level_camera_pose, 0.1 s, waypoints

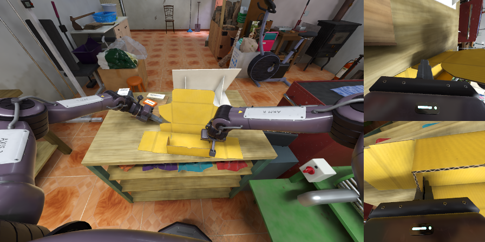R 153 573 418, 6 90 44, -99 1 12, 2. L -127 534 521, 77 64 6, 63 -74 -23, 0. Base. Head 9 46. Camera 605, 0 72 70, 100 0 0
R538643355506590544401501512002 L468633380577564506563426477000 B500500500 E500500

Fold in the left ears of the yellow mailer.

R538648355505589545401500511000 L471641372566573518574439472000 E499500
